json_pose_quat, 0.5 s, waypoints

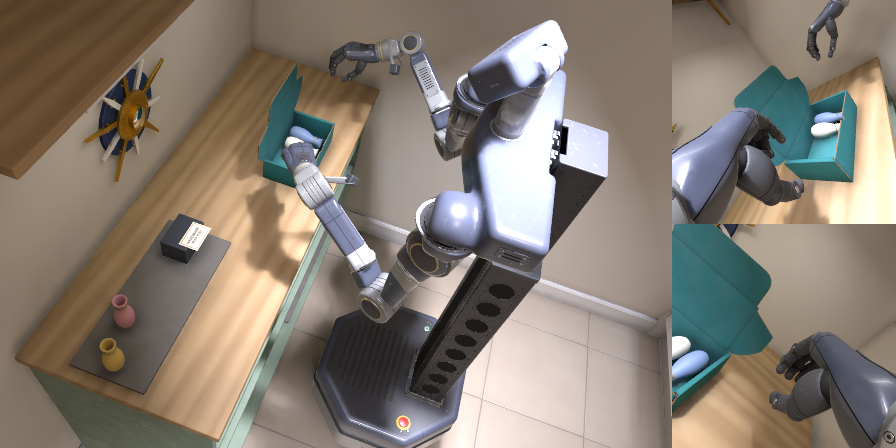R 473 -474 176, 41 9 -91, 89 18 42, 24, tips 15 27 124, 21 66 125, 4 66 126, -12 67 122, -28 69 109. L 454 -85 159, 24 -40 -88, -45 76 -47, 36, tips 15 -11 124, 15 -82 126, 7 -44 74, -10 -41 66, -22 -39 59. Base. Camera 192 903 1234, 8 -62 -78, -94 -31 14
{"right": {"position": [0.473, -0.474, 0.176], "rotation": [0.135, 0.617, 0.757, 0.168], "gripper": 0.024, "thumb": [0.015, 0.027, 0.124], "index": [0.021, 0.066, 0.125], "middle": [0.004, 0.066, 0.126], "ring": [-0.012, 0.067, 0.122], "little": [-0.028, 0.069, 0.109]}, "left": {"position": [0.454, -0.085, 0.159], "rotation": [0.066, -0.259, 0.935, -0.231], "gripper": 0.036, "thumb": [0.015, -0.011, 0.124], "index": [0.015, -0.082, 0.126], "middle": [0.007, -0.044, 0.074], "ring": [-0.010, -0.041, 0.066], "little": [-0.022, -0.039, 0.059]}, "base": [0.000, 0.000, 0.000]}

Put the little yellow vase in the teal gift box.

{"right": {"position": [0.473, -0.473, 0.176]}, "left": {"position": [0.472, 0.111, 0.176], "rotation": [-0.016, -0.448, 0.819, -0.357], "gripper": 0.035, "thumb": [0.016, -0.012, 0.124], "index": [0.016, -0.081, 0.126], "middle": [0.006, -0.044, 0.073], "little": [-0.021, -0.039, 0.060]}}
